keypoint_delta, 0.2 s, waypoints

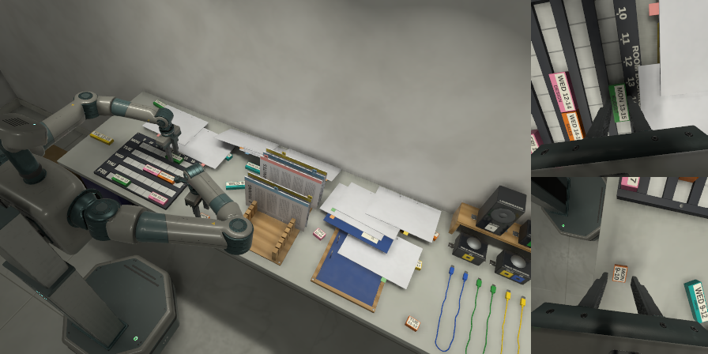R -254 1324 881, -1 100 -1, 44 1 90, 54. L -442 1356 1236, -1 100 0, 48 1 88, 35. Base. Camera 1387, 1 77 63, 100 -2 0

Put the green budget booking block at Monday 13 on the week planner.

R499509500500500500500500500 L500499499510500517492500484 B500500500
